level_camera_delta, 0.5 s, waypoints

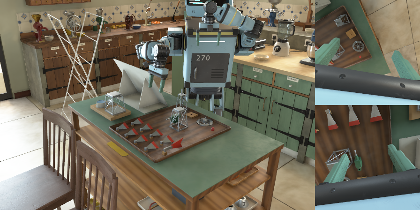R -14 588 1607, -16 99 -7, -65 -5 75, 81. L 300 387 1822, 0 100 0, 100 0 -1, 110. Base. Camera 1692, 0 40 92, 100 1 0

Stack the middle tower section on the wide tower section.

R632533461490500504500 L500500500 B500500500
